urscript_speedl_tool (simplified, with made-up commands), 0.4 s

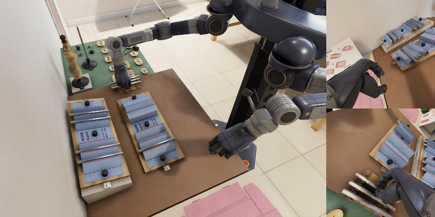R -210 763 874, -12 95 28, 38 31 -87, 7, tips 15 35 124, 23 58 125, 6 57 125, -10 40 63, -21 39 58. L 189 621 379, -14 98 12, 92 8 39, 27, tips 15 -26 124, 23 -68 125, 7 -68 125, -10 -40 66, -21 -39 60. Base. Camera 790, -1 74 67, 100 1 0

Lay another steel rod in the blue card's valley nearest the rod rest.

right: speedl(in_tool([0.005, 0.066, -0.129, -0.17, 0.00, 0.00]), a=5)
right: rq_move(255)
right: set_thumb([0.000, 0.000, 0.000])
right: set_index([0.000, -0.003, 0.000])
right: set_middle([0.000, -0.005, 0.001])
right: set_ring([0.000, 0.000, -0.010])
right: set_little([-0.001, 0.000, -0.004])
left: speedl(in_tool([0.000, 0.000, 0.000, 0.00, 0.00, 0.00]), a=5)
left: rq_move(183)
left: set_thumb([0.000, 0.000, 0.000])
left: set_index([0.000, 0.000, 0.000])
left: set_middle([0.000, 0.000, 0.000])
left: set_ring([0.000, 0.000, 0.000])
left: set_little([0.000, 0.000, 0.000])
set_base([0.000, 0.000, 0.000])
